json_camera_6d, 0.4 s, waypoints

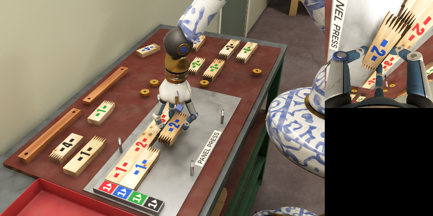R 31 39 1071, -3 80 60, -90 -29 33, 53, tips 0 -36 147, 29 18 146, -28 18 146. Base. Camera 722, -3 -81 -58
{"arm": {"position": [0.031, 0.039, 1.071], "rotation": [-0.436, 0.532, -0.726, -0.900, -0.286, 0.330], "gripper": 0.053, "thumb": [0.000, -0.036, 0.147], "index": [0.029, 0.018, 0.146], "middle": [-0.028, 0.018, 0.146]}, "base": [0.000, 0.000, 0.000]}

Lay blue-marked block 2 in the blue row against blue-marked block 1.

{"arm": {"position": [0.032, 0.066, 1.090], "rotation": [-0.435, 0.527, -0.730, -0.900, -0.288, 0.328], "gripper": 0.038, "thumb": [0.000, -0.031, 0.145], "index": [0.025, 0.014, 0.144], "middle": [-0.025, 0.014, 0.145]}, "base": [0.000, 0.000, 0.000]}
